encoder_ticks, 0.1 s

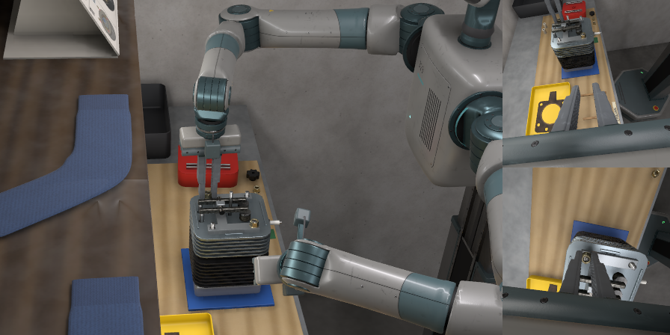R joints 82 23 -86 100 -98 92 165, 587 -56 233, 0 -1 -100, -100 -4 0, 16. L joints 79 78 -82 109 -52 67 -68, 502 323 326, 0 -71 -71, -100 0 0, 24. Torso joints 885. Base. Camera 796 1455 1394, -16 -80 -58, -99 15 6
2979,2310,1072,3191,937,3100,3922,16,2948,2931,1120,3289,1454,2815,1276,24,885,0,0,2048

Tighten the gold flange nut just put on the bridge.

2979,2310,1072,3190,937,3101,3927,0,2948,2931,1120,3289,1454,2815,1276,24,885,0,0,2048
